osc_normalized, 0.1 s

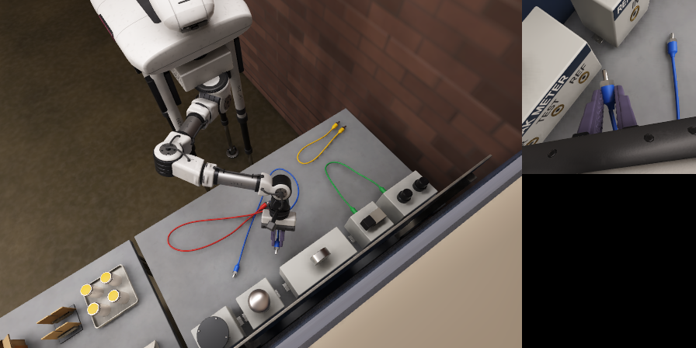R 814 -107 116, 43 -36 -83, -65 -76 0, 16. Base. Camera 1042 -269 1177, -40 22 -89, 55 83 -5

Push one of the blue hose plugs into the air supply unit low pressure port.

[-0.011, 0.152, 0.027, 0.005, -0.004, 0.044, 0.99, 0.000, 0.000, 0.000]
